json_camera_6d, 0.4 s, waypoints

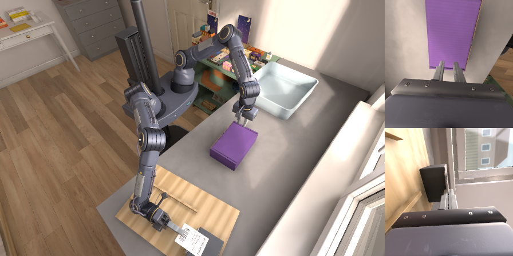R -46 426 771, 86 38 -35, -5 -62 -78, 0. L 259 -25 989, 5 62 78, -78 -46 42, 22. Base. Camera 953, -5 -63 -78
{"right": {"position": [-0.046, 0.426, 0.771], "rotation": [0.512, -0.687, 0.516, -0.045, -0.621, -0.782], "gripper": 0.000}, "left": {"position": [0.259, -0.025, 0.989], "rotation": [-0.624, 0.630, -0.462, -0.779, -0.463, 0.422], "gripper": 0.022}, "base": [0.000, 0.000, 0.000]}

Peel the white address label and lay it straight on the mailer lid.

{"right": {"position": [-0.107, 0.378, 0.768], "rotation": [0.511, -0.686, 0.518, -0.045, -0.624, -0.780], "gripper": 0.000}, "left": {"position": [0.259, -0.025, 0.988], "rotation": [-0.623, 0.631, -0.462, -0.780, -0.464, 0.420], "gripper": 0.022}, "base": [0.001, 0.000, 0.000]}
